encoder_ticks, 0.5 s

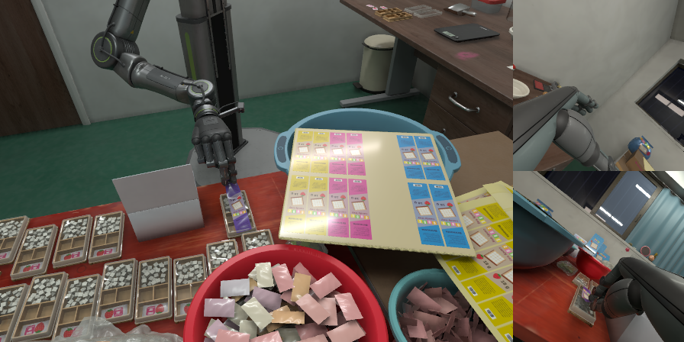R joints -22 32 105 -45 -45 85, 434 -638 57, 44 -43 -79, 57 -54 62, 0, tips 18 48 149, 29 60 149, 8 60 149, -12 51 67, -26 50 61. L joints 7 42 104 81 -22 46, 673 370 341, 48 -87 -12, -88 -46 -11, 114, tips 18 13 147, 25 -124 148, 5 -124 149, -15 -125 145, -33 -123 122. Torso joints 775. Camera 865 -1139 601, -44 64 -63, 85 53 -6
1801,2414,3248,1533,1531,3020,0,18,48,149,29,60,149,8,60,149,-12,51,67,-26,50,61,2128,2531,3230,2965,1797,2577,114,18,13,147,25,-124,148,5,-124,149,-15,-125,145,-33,-123,122,775

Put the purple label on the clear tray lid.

1804,2394,3220,1500,1554,3041,0,19,67,143,26,50,146,7,52,146,-12,51,67,-26,50,61,2128,2531,3230,2965,1797,2576,114,18,13,147,25,-124,148,5,-124,149,-15,-125,145,-33,-123,122,775
